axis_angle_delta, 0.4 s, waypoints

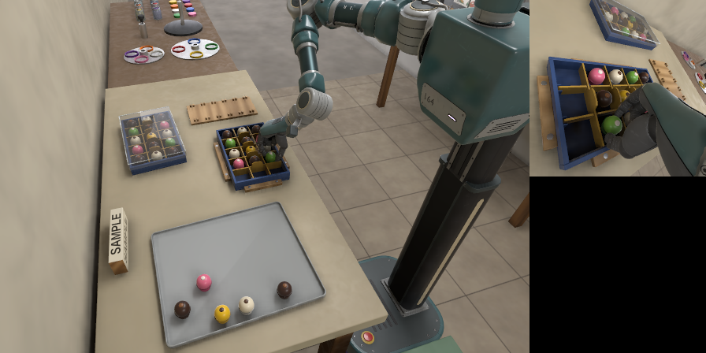R 392 -252 887, 2 -1 -100, 74 -67 2, 16, tips 15 26 124, 15 70 125, 7 44 65, -10 42 58, -22 41 52. Base. Camera 653 523 1559, -22 -70 -68, -96 29 0

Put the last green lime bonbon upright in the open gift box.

position: 0.0 -0.1 0.2; gripper: 1.9; thumb: -0.1 -0.3 0.0; index: 0.0 0.1 0.0; middle: 0.0 0.0 0.0; ring: 0.0 0.0 0.0; little: 0.1 0.0 0.1
base: 0.0 0.0 0.0
